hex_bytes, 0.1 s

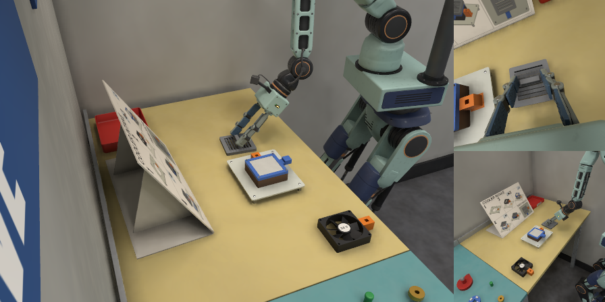R 29 703 1090, -65 74 -18, -26 0 96, 51. Base. Camera 741, -1 57 82, 100 2 0

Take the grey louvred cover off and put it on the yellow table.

80A7FE7F180080080090C800800800
